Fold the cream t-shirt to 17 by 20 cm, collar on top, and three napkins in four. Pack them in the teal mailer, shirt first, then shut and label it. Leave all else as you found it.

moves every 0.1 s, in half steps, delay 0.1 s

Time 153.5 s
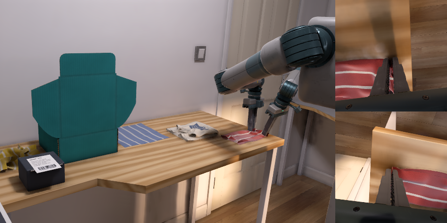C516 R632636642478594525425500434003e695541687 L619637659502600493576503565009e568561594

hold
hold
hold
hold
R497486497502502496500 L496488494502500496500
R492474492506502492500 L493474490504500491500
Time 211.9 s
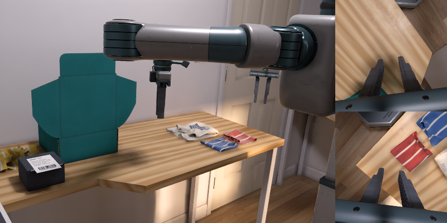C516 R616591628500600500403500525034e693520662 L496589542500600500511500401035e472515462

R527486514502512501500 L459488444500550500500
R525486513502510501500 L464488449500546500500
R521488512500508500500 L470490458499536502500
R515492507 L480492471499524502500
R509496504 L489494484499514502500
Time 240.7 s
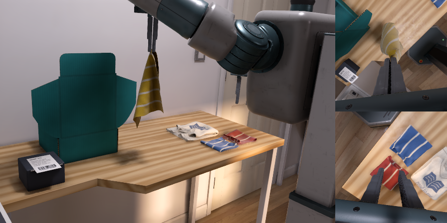C516 R589588607500600500405500532034e669518635 L487529541500600500600500505003e451464464

L528506541500452500500
L530506542500452500500
L530508542501452498500
L530508542502452501500e524478548
L530508542502452501500e527478547
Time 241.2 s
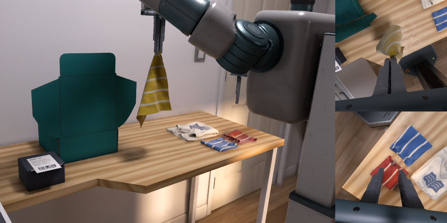C516 R589588607500600500405500532034e669518635 L493531550500600499592500538003e455460474

L531508542502452501500e530478551
L531510542501452498500e528482550
L531510542501452498500e529482552
L531510542502450501500e529484552
L533508543502450501500e532484551
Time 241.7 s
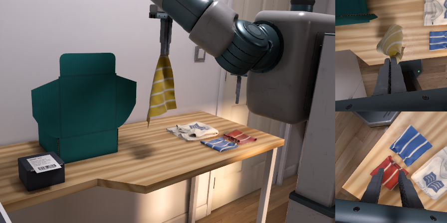C516 R589588607500600500405500532034e669518635 L499533560500600500574500567003e461456484

L533508543502450501500
L531508542500454500500
L528508536500460500500
L521506527500470500500
L513504515503482499500
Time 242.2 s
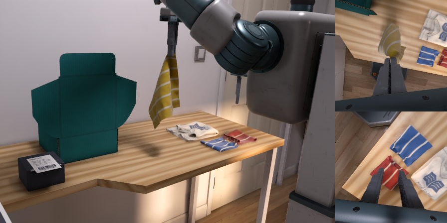C516 R589588607500600500405500532034e669518635 L505535569500600500548501588003e468452494

L506500505503490499500
hold
hold
hold
hold
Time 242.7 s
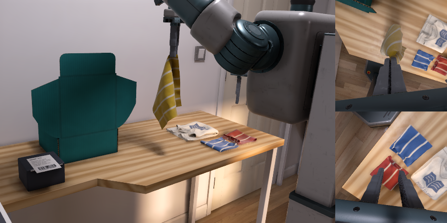C516 R589588607500600500405500532034e669518635 L507536571500600500540500591003e469452496

hold
hold
hold
hold
hold
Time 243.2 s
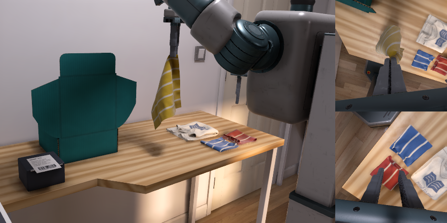C516 R589588607500600500405500532034e669518635 L507536571500600500540500591003e469452496

hold
hold
hold
hold
hold
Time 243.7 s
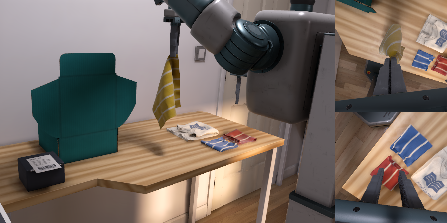C516 R589588607500600500405500532034e669518635 L507536571500600500540500591003e469452496

hold
hold
hold
hold
hold
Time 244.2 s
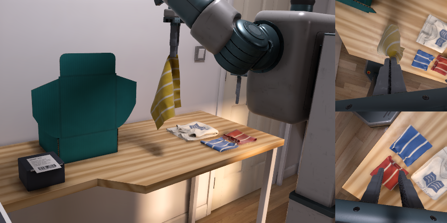C516 R589588607500600500405500532034e669518635 L507536571500600500540500591003e469452496

hold
hold
hold
hold
hold
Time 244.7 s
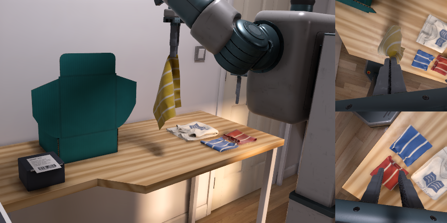C516 R589588607500600500405500532034e669518635 L507536571500600500540500591003e469452496

hold
hold
hold
hold
hold
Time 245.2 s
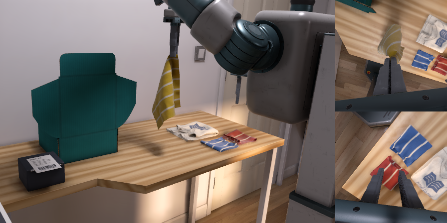C516 R589588607500600500405500532034e669518635 L507536571500600500540500591003e469452496

hold
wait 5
R489496495493502506500
R477494492484506511500
R465490489475508517500
R457488488469510521500
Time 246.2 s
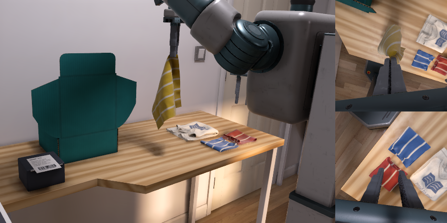C516 R588588606498600497406499533034e670518635 L507536571500600500540500591003e469452496

R449488486465512524500
R445488486464512526500
R443486485464512528500
R443486485464512528500
R442486483464512528500
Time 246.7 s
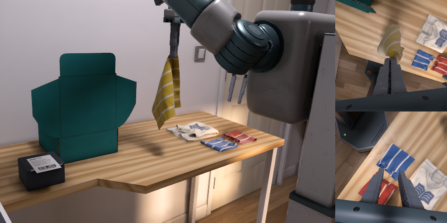C516 R578586604482595474409494541034e675521633 L507536571500600500540500591003e469452496

R444488484464512526500
R441488485464512526500
R439488484464512526500
R435488484464512528500
R429488482464514528500e487534501
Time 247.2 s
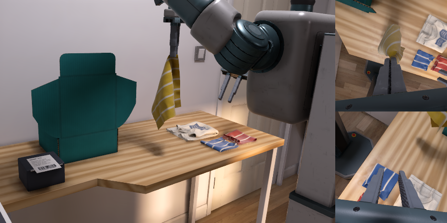C516 R566584601463581454414489550034e676526632 L507536571500600500540500591003e469452496

R414490481464514528500e469540506
R399492477463514525500e451546511
R386496475463512525500
R382496474464512526500
R388498472464512528500
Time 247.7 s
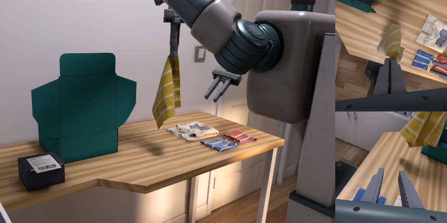C516 R549583598446558439421489561034e670534633 L507536571500600500540500591003e469452496

R397498470464514526500
R410500462467512525500
R420504453471512520500
R434508451480508515500
R448510455487506510500
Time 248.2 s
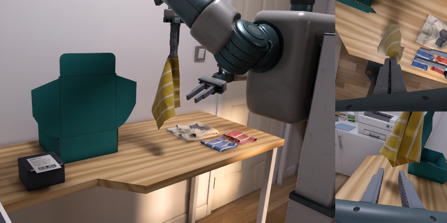C516 R528583591433532433428492569034e658550632 L507536571500600500540500591003e469452496

R468506468493504506500
hold
hold
hold
R500500496
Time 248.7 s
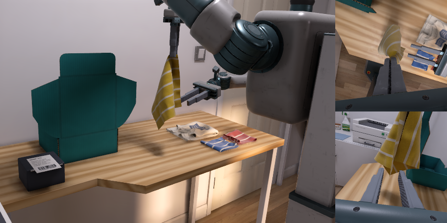C516 R521584586430525433430494571034e653556630 L507536571500600500540500591003e469452496

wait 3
R499498497
hold
hold
R482504481e477502503
R466510467500500500494e462508503
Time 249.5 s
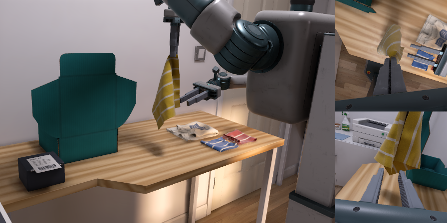C516 R521585586430525433430494571034e653557630 L507536571500600500540500591003e469452496

R459512460
R462512461500500500488
R474506471
R485504480
hold
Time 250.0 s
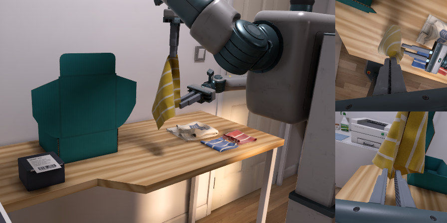C516 R514587579430525433430494571016e646558631 L507536571500600500540500591003e469452496

hold
R499498497
R499498497500500500484
hold
hold
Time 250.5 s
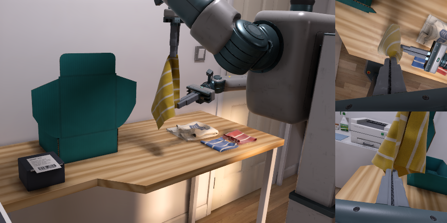C516 R514587579430525433430494571002e645559631 L507536571500600500540500591003e469452496

hold
hold
hold
hold
hold
hold
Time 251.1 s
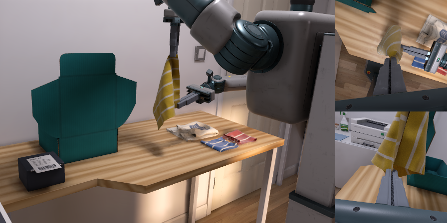C516 R514587579430525433430494571002e645559631 L507536571500600500540500591003e469452496

hold
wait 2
R512494499502504495500 L500500489500508500500
R522490499504510486500 L502504481500516500500
R534488498504516476500 L504506471502526501500
R541486496504520471500 L505508465502532501500
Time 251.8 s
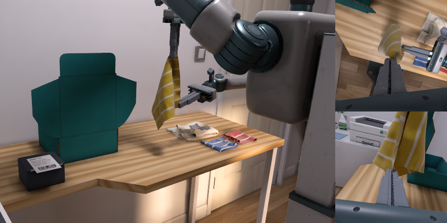C516 R516587579429528436432496573002e646556632 L507536570500600500545500589003e469452495

R545484498506522468500 L506510463502534501500
R545482498506524468500 L506514463503536499500
R545480498506522468500e501358527 L507516466503536499500
R543480497504522467500e495362520 L507518466503536499500
R542480495504522467500e491376511 L508518467500534500500e484516491
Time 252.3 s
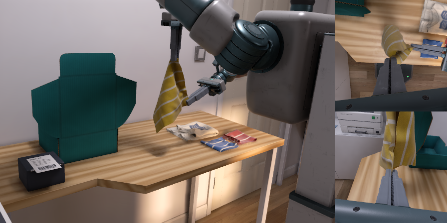C516 R524584579428546448444506583002e650531638 L508539563500600502565498576003e464455491

R540480494503522469500e496408505 L508518468500534500500e483516488
R540482494503522469500 L509518469502534501500
R542484495504524467500 L510520467503534499500
R542486495505524465500 L510522467503536499500
R539484496507524466500 L510526467501536498500
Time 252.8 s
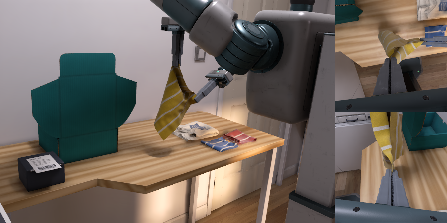C516 R533580578433563460460515591002e651514639 L510543557501600503582498558003e461457488

R537486495507524466500 L511528465501538498500
R538486493506524468500 L510530467503538499500
R540486494506526468500 L512532468502538501500
R541488492507524466500 L514534469502536501500
R539488491507524466500e452444499 L516536470502536501500
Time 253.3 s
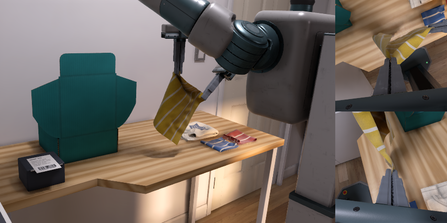C516 R541578578444578473480519596002e649507639 L512550551502600504594497534003e457463486

R537490490505524465500 L516538470503536499500e486526498
R538490488505524465500 L515540472503536499500
R536490488505524465500 L515540472503536499500
R536490488507524466500 L517542472503538499500
R536490488507524466500 L519544473502538501500
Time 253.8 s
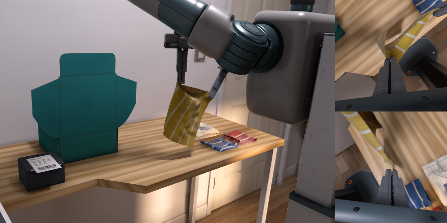C516 R548576576461591484501518598002e640496639 L515558546503600505599497509003e454467486

R536490488507524466500 L519546473502538501500
R534490487505524465500 L520548474500536500500
R534492487505524465500 L520548474501536498500
R533492486505524465500 L521550477501536498500
R530494487505522469500 L519544478502534501500e494530517
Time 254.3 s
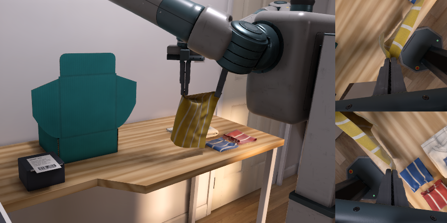C516 R555574574482598492521511597002e627486636 L519567542505600505599496483003e452474488

R525494489504518476500 L517536481502528501500e497522516
R517496492504512482500 L511524485
L507514490499510502500
hold
hold
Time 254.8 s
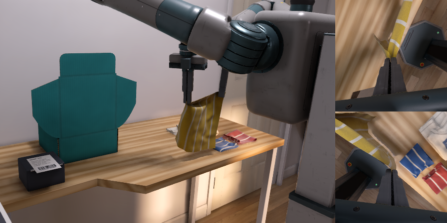C516 R558574572495600496531506595002e617481633 L522574539506600506595496468003e451479491

hold
hold
hold
hold
hold
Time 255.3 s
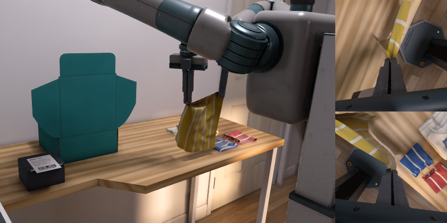C516 R558574572495600496531505595002e617481633 L522574539506600505595496468003e451479491

hold
hold
hold
hold
hold
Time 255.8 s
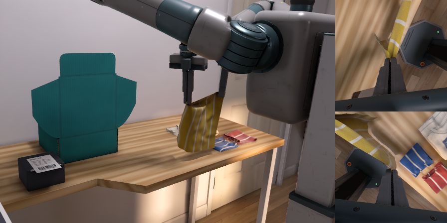C516 R558574572495600496531505595002e617481633 L522574539506600505595496468003e451479491

hold
hold
hold
hold
hold
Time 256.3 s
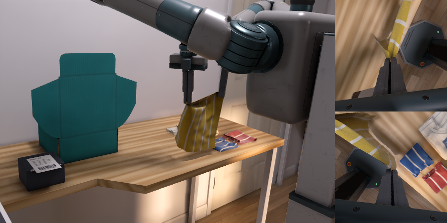C516 R558574572495600496531505595002e617481633 L522574539506600505595496468003e451479491

hold
hold
hold
hold
R504498502502478501500 L497498497496454498500
R504498502503454503500e505504502 L497498497493408497500e504490500
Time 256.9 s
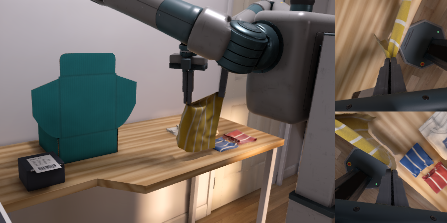C516 R558574572495600496531505595002e617481633 L522574539506600505595496468003e451479491

R504500500503436503500 L497498497492372494500
R503500499503428503500 L500498496492358494500e508480501
R503500499503426503500 L500498496492352494500
R500498500505426504500 L499498497490352493500e510478502
R501498498505426504500 L501498498492354494500
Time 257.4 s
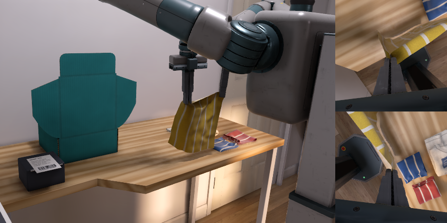C516 R559574572495600496492504600002e617482634 L521574539506600505589493544003e452476491

R501498498503426503500e500506500 L501498498492354494500
R501500498504426502500 L503498499492354494500
R501500498504430502500 L501498498493360490500e505486494
R502500496504448502500 L502502496502396481500
R502502496 L502504496512438473500
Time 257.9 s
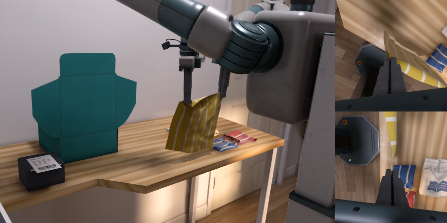C516 R559574572496600496444501583002e617483634 L521574539505600505509495599003e454472492

R502504495 L502504495522470466500
R502506495 L501504494526484461500
R502506495 L501504494529488460500
R502506495 L502504496529490460500e454588368
R504506495 L503504497529490460500
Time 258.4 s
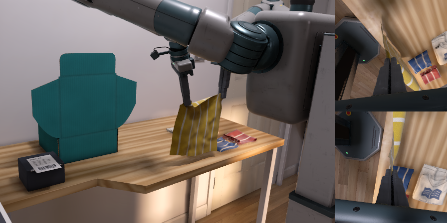C516 R559575572495600496434500575002e617484634 L521575538525595521477485596003e444483472

R506506496 L503502497527492464500
L502500496520494474500
hold
hold
L504498502501498498500
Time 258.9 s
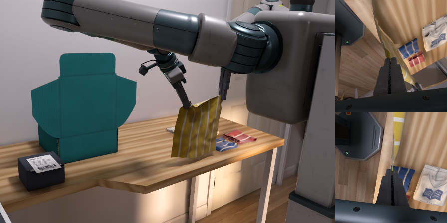C516 R559576571495600496434500575002e616485634 L521576538543582537468476592003e440498451

hold
hold
hold
R502498496
hold
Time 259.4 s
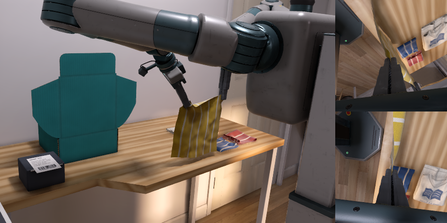C516 R559576571496600496434500575002e616485634 L521575538543582537467476591003e439498450

hold
L504500500
hold
hold
hold
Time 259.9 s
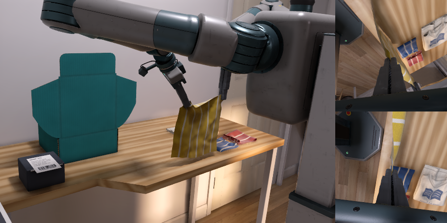C516 R559576571496600496434500575002e616485634 L522576538543582537467476591003e439498451

hold
R502510505 L503514503
R501520512 L500532509
R495534522 L494550519502500501500e497526527
R484542530501500503500 L484560530
R473544541503500503500 L473560541503500503500
